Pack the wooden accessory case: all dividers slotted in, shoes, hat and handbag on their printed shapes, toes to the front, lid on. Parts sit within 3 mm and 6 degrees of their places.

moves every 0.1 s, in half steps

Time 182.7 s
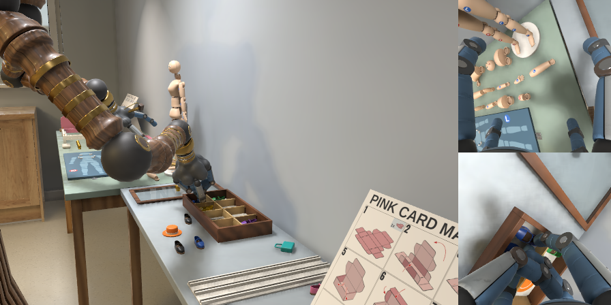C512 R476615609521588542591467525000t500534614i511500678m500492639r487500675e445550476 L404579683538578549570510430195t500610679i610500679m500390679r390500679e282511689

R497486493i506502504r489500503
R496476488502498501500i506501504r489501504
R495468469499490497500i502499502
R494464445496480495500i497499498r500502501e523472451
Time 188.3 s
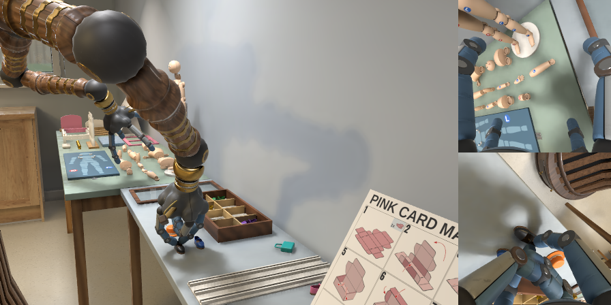C512 R466618521483594530461466585000t500534614i511500675m500492639r489500675e455494416 L404579683538578550570510430195t500610679i610500679m500390679r390500679e282511689

R499484497
R500474500
R507464509498504499500
R512456519497508501500
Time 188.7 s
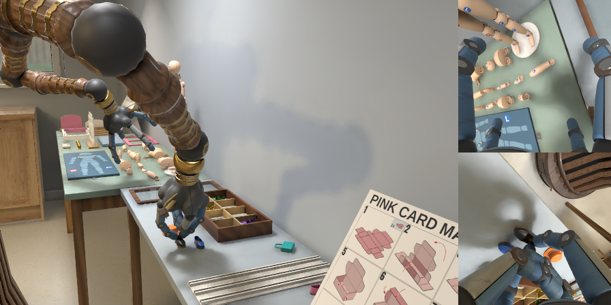C512 R467612522484594530462466586000t500534614i511500675m500492639r489500675e456491416 L404579683538578550570510430195t500610679i610500679m500390679r390500679e282511689

R518458532497520501500
R523466544496536502500
R525478555495552504500e497550517
R528490561495564504500e490574520
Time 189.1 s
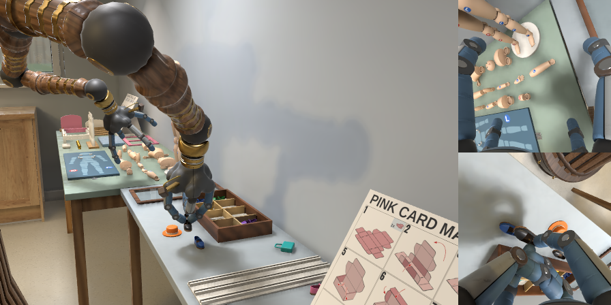C512 R473605531489595530486469594000t500534614i511500675m500492639r489500675e457493419 L404579683538578550570510430195t500610679i610500679m500390679r390500679e282511689

R530496562496572502500e494574529
R530496562499574502500e495570535
R530496562502576501500e490574536
R529498564503576502500e487580541
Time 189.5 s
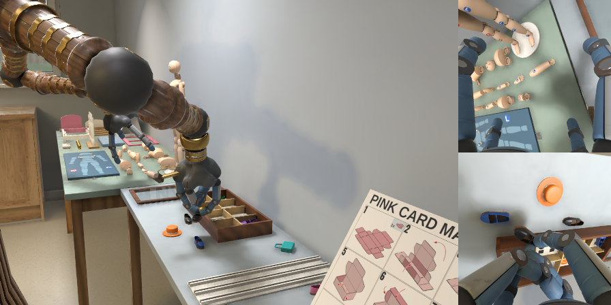C512 R480604545504595530539471587000t500534614i511500675m500492639r489500675e456509426 L404579683538578550570510430195t500610679i610500679m500390679r390500679e282511689

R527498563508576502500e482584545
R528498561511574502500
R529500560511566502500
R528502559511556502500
